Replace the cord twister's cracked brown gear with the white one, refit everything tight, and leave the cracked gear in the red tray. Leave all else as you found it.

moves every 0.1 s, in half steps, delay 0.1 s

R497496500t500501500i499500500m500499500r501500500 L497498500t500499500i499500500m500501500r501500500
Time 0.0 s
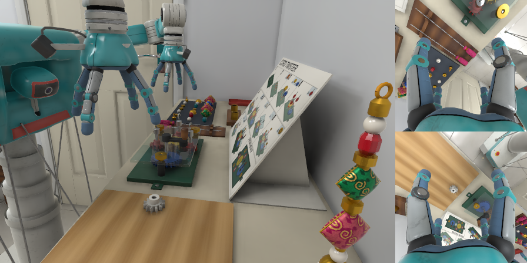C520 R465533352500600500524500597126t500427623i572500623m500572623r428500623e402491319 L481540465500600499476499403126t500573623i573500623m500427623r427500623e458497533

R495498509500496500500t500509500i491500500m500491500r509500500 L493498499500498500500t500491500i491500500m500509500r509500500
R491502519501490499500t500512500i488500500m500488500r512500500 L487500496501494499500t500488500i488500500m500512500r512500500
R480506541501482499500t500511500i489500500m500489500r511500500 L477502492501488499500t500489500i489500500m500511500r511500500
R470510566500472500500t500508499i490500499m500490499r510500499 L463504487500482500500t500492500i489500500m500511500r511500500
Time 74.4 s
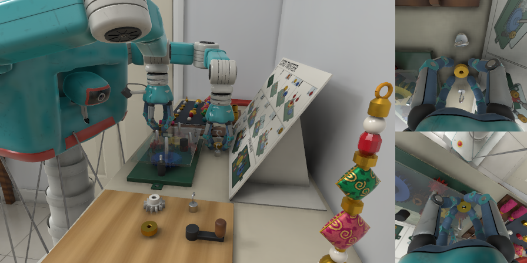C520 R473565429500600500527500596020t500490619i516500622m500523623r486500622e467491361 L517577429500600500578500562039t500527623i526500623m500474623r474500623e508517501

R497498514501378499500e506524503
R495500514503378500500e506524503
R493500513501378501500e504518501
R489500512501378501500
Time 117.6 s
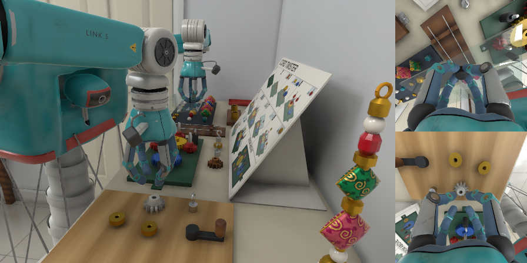C520 R480562352500600500438500579029t500479623i521500623m500521623r480500623e432499299 L497550461500600500516500401014t500513621i513500621m500485621r485500621e499506533

Lt499476483i466498473m497540456r540499455
R500496500 Lt499476483i466498472m497540456r540499455
R500498500 Lt499476483i466498472m497540456r540499455
R499508501500498500500 Lt499476483i466498472m497540456r540499455
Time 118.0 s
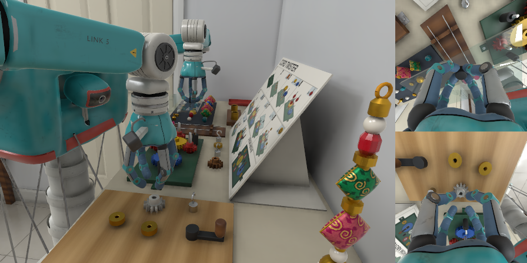C520 R480563352500600500438500579029t500479623i521500623m500521623r480500623e432500299 L497550461500600500516500401014t500513621i513500621m500485621r485500621e499506533

R496520502500494500500 Lt499476482i466498472m497540455r540499454
R497532500500490500500 Lt499476482i466498472m497540455r540499454
R497538500500488500500 Lt499476483i466498472m497540455r540499455
R497532500500486500500 Lt499476483i466498472m497540455r540498456
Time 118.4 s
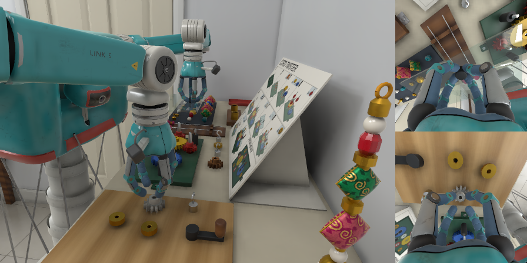C520 R480568352500600500434500575029t500479623i521500623m500521623r480500623e432502299 L497550461500600500516500401014t500513621i513500621m500485621r485500621e499506533

R499520501500486500500 Lt499476483i466498473m497540456r540498456
R500514500500490500500 Lt499476482i466498472m497540455r540498455
R500510500500492500500 Lt499476483i466498472m497540455r540499455
R497506500r499500500 Lt499476483i466498472m497540455r540498455
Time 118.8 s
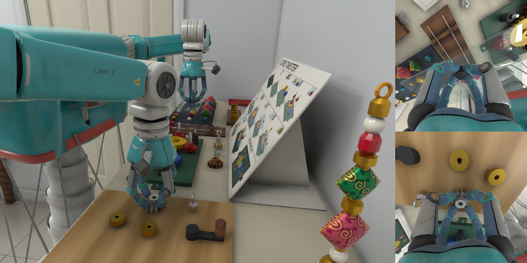C520 R480573352500600500428500569029t500479623i521500623m500521623r480500623e433505299 L497550461500600500516500401014t500513621i513500621m500485621r485500621e499506533

R496506499 Lt499476483i466498473m497540456r540498456
Rm500499500r498500501 Lt499476483i466498472m497540455r540498455
Lt499476483i466498472m497540455r540498455
Rr498500502 Lt499476483i466498472m497540455r540498455
R497500497r497500502 Lt499476483i466498472m497540455r540498455
R497498497t500503500m500497500r500500502 Lt499476483i466498472m497540455r540498455
Rt500506498i492500497m500492497r506500498 Lt499476483i466498472m497540455r540498455
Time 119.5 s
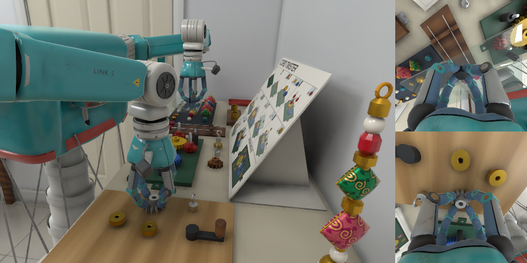C520 R480573352500600500427500568029t500479623i521500623m500521623r480500623e433505299 L497550461500600500516500401014t500513621i513500621m500485621r485500621e499506533

R499500499t500517491i475500486m500475486r523500487 Lt499476483i466498472m497540455r540498455
Rt500526482i463500472m500463472r535500473 Lt499476483i467498473m497540455r540498455
R499500499t500529479i461500467m500459466r535500470 Lt499476483i467498473m497540455r540498455
R499502499t500532475i458500461m500456460r537500465 Lt499476483i467498473m497540455r540498455
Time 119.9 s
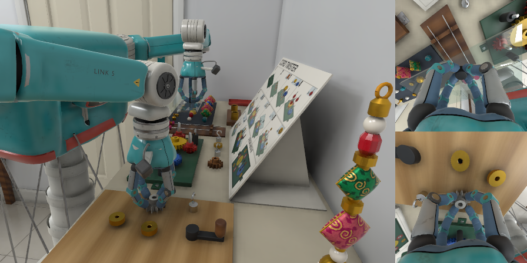C520 R480573352499600500427500568027t500481623i520500623m500521623r485500621e433505299 L497550461500600500516500401014t500513621i513500621m500485621r485500621e499506533

Ri457500460m500456459r537500465 Lt499476483i467498473m497540455r540498455
Rt500533475 Lt499476483i467498473m497540455r540498455
Lt499476483i467498473m497540455r540498455
Lt499476483i467498473m497540455r540498455
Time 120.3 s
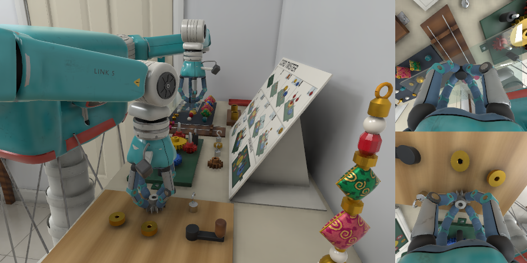C520 R480573352499600500427500568027t500481622i520500623m500521623r485500620e433505299 L497550461500600500516500401014t500513621i513500621m500485621r485500621e499506533

Lt499476483i467498473m497540455r540498455
Lt499476483i467498473m497540455r540498455
Lt499476483i467498473m497540455r540498455
Lt499476483i467498473m497540455r540498455
R499496501 Lt499476483i467498473m497540455r540498455
R499488501e500486503 Lt499476483i467498473m497540455r540498455
R499476507500502497500t500531477i466500469m500457461r535500469e500482503 Lt499476483i467498473m497540455r540498455
R499464513500504497500t500527483i472500478m500462471r529500478 Lt499476483i467498473m497540455r540498455
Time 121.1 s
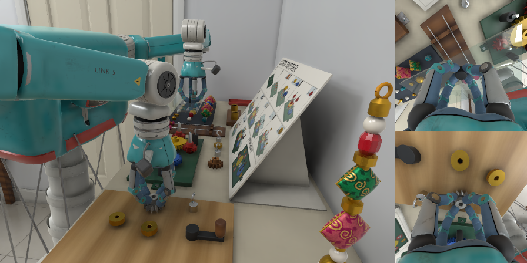C520 R480572352499600500427500568027t500481622i512500620m500521623r486500620e433503299 L497551461500600500516500401014t500513621i513500621m500485621r485500621e499506533

R499456527500506500500t500525485i474500481m500464475r527500481 Lt499476484i467498473m497540455r540498455
R501450542500506500500m500464474r527500480 Lt499476484i467498473m497540455r540498455
R503448561500506500500 Lt499476483i467498473m497540454r540498455
R503452575500506500500 Lt499476483i467498473m497540455r540498455
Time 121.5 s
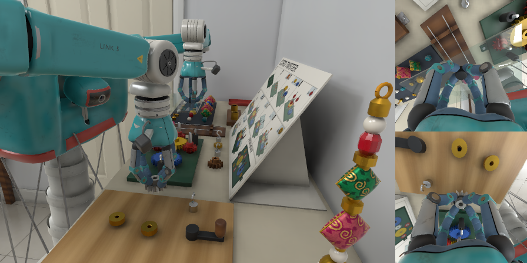C520 R481564357500600500429500571027t500481623i513500620m500521623r486500620e436500302 L497550461500600500516500401014t500513621i513500621m500485621r485500621e499505533

R503458589500506500500 Lt499476483i467498473m497540455r540498455
R504462600500506500500e562476568 Lt499476483i467498473m497540456r540498455
R504466606500506500500e561474575 Lt499476483i467498473m497540455r540498455
R505470607500506500500e560482582 Lt499476483i467498473m497540455r540498455
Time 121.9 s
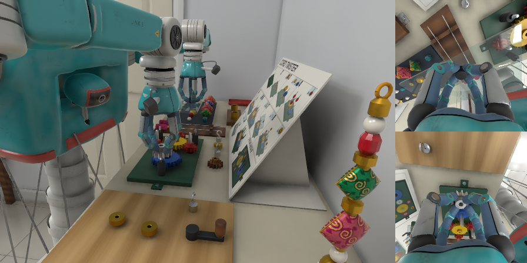C520 R482555376500600500433500574027t500481623i513500620m500521623r486500620e448495313 L497551461500600500516500401014t500513621i513500621m500485621r485500621e499506533

R505480599501506501500e550488575 Lt499476483i467498473m497540455r540498455
R503490589503506500500 Lt499476483i467498473m497540455r540498455
R502504574501506499500 Lt499476483i467498473m497540455r540498455
R501516559 Lt499476483i467498473m497540455r540498455
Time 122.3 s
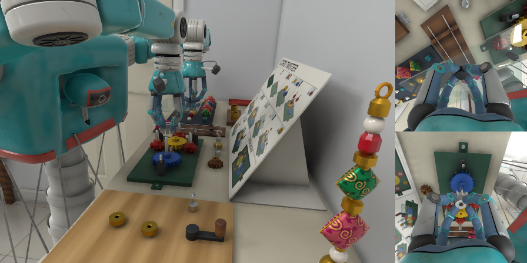C520 R483551398499600500436500577027t500481623i513500620m500521623r486500620e459492330 L497550461500600500516500401014t500513621i513500621m500485621r485500621e499506533

R502530541500502500500 Lt499476483i467498473m497540455r540498455
R501540525500502500500 Lt499476483i467498473m497540455r540498455
R499540513 Lt499476483i467498473m497540455r540498455
R497534503 Lt499476483i467498473m497540455r540498455
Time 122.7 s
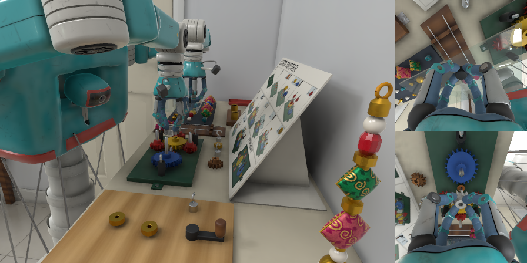C520 R484557408500600500438500579027t500481623i513500620m500521623r486500620e464496339 L497550461500600500516500401014t500513621i513500621m500485621r485500621e499506533

R497520500 Lt499476483i467498474m497540456r540498455
Lt499476483i467498474m497540456r540498455
Lt499476483i467498474m497540455r540498455
Lt499476483i467498474m497540455r540498455
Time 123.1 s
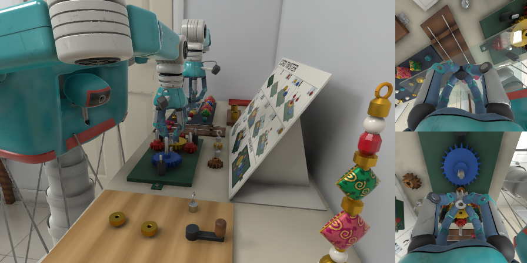C520 R484562408500600500438500579027t500481623i513500620m500521623r486500620e465499339 L497550461500600500516500401014t500513621i513500621m500485621r485500621e499506533

R499498499 Lt499476483i467498474m497540455r540498455
R499504499 Lt499476483i467498473m497540455r540498454
R499512499500502500500 Lt499476483i467498473m497540455r540498454
R499518499500504500500 Lt499476483i467498474m497540455r540498455
R499518499 Lt499476483i467498473m497540455r540498455
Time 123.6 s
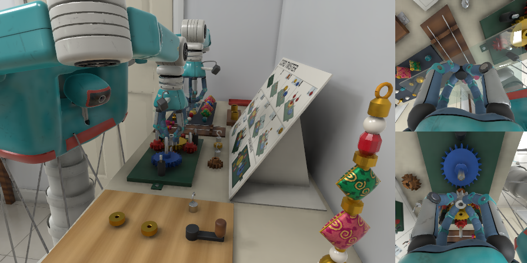C520 R484564408500600500439500579027t500481623i513500620m500521623r486500620e465500339 L497550461500600500516500401014t500513621i513500621m500485621r485500621e499506533

R497518500499504499500e501504501 Lt499476483i467498474m497540455r540498455
R497518500e503506503 Lt499476483i467498474m497540455r540498455
R500518500500504500500i474500480e501508501 Lt499476483i467498474m497540455r540498455
R500514500 Lt499476484i467498474m497540456r540498455
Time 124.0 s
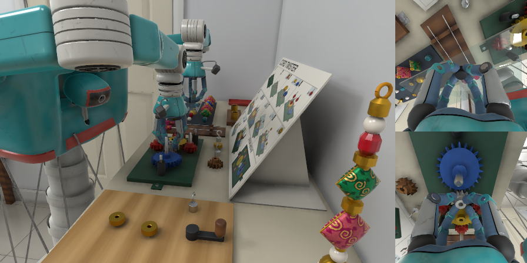C520 R483568408500600500441500581027t500481623i513500620m500521623r486500620e465501340 L497550461500600500516500401014t500513621i513500621m500485621r485500621e499506533

R500506500 Lt499476484i467498474m497540456r540498455
Rt500528481i471500476m500461469r531500475 Lt499476483i467498474m497540455r540498455
Rt500530478i468500471m500458464r534500470 Lt499476483i467498474m497540455r540498454
Rt500533475i465500467m500456459r537500466 Lt499476483i467498474m497540455r540498454
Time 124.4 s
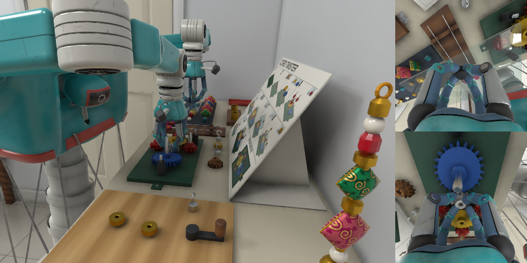C520 R483570408500600500442500581027t500481623i512500620m500521623r486500620e465502340 L497550461500600500516500401014t500513621i513500621m500485621r485500621e499505533

Lt499476483i467498474m497540455r540498455
Lt499476483i467498474m497540455r540498455
Rt500527482i472500477m500462470r530500476 Lt499476483i467498474m497540455r540498455
R499498499t500512494i491500494m500480489r512500493 Lt499476483i467498474m497540455r540498454
Rt500498500i509500503m500499499r494500502 Lt499476483i467498474m497540455r540498454
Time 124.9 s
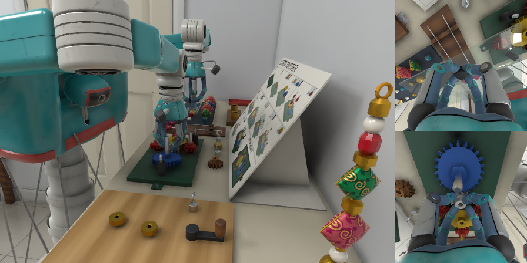C520 R483570408500600500442500581027t500481622i512500620m500521623r486500620e465502340 L497550461500600500516500401014t500513621i513500621m500485621r485500621e499506533

Rt500495501i512500504m500503500r490500503 Lt499476483i467498474m497540455r540498455
Ri513500504r489500503 Lt499476483i467498474m497540455r540498455
Ri508500502m500504500 Lt499476483i467498474m497540455r540498455
Rt500499500i506500502m500502500r493500502 Lt499476483i467498474m497540455r540498454
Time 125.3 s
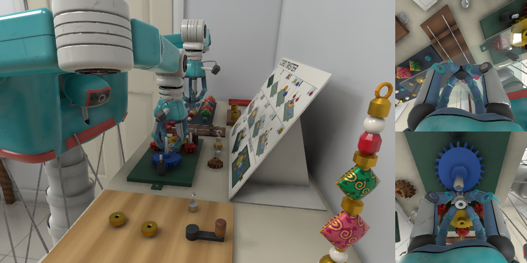C520 R483570408500600500442500581033t500476623i522500623m500523623r478500622e465502339 L497550461500600500516500401014t500513621i513500621m500485621r485500621e499505533

R499498501i502500500r494500501 Lt499476483i467498474m497540455r540498454
R499486501i500500499r498500500 Lt499476483i467498474m497540455r540498455
R499472501i499500500r501500500 Lt499476483i467498474m497540455r540498455
R497448500r503500500 Lt499476483i467498474m497540455r540498454
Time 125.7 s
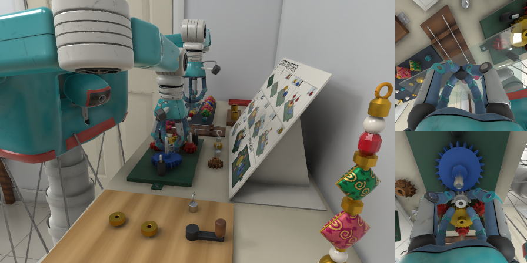C520 R484568408500600500442500581035t500476623i525500623m500524623r473500624e465502340 L497550461500600500516500401014t500513621i513500621m500485621r485500621e499505533

R497430497 L499496499t499476483i467498474m497540455r540498454
R495432487500502500500 L498494487t499476483i467498474m497540455r540498454
R492446473500504500500 L497492472t499476483i467498474m497540455r540498455
R485464447500506500500 L493490446t499476483i467498474m497540455r540498455
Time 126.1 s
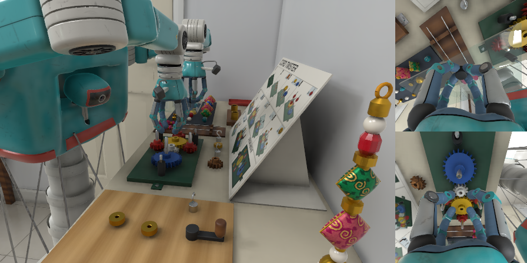C520 R483556406500600500443500582035t500476623i524500624m500524623r476500624e463495338 L497550459500600500517500401014t500513621i513500621m500485621r485500621e500506532

R478478421500508500500e459484427 L491486422t499476483i467498474m497540455r540498454
R474490400500512500500e446490415 L489484410500500500500t499476483i467498474m497540455r540498454
R471496389500514500500e431498404 L489484407t499476483i467498474m497540455r540498454
R466500385500514500500e420502404 L492484407t498476483i467498474m497540455r540498455
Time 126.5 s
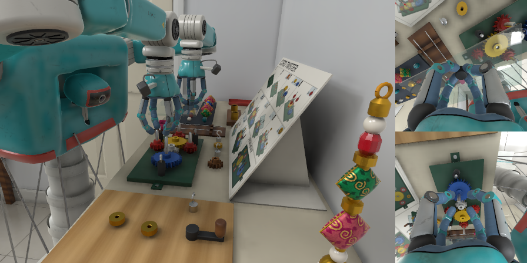C520 R479552388500600500449500586035t500476623i524500624m500524623r476500624e455492323 L496548442500600500517500401014t500513621i513500621m500485621r485500621e506505516

R466500382500516500500e410502411 L491484405t498476483i467498474m497540455r540498455
R468498383500516500500e405502423 L489484407t498476483i468498474m497540455r540498454
R469500385499514501500e401506430 L491486408t498476483i468498474m497540455r540499454
R471504392499512501500e404504444 L491490411t498476483i468498474m497540455r540499454
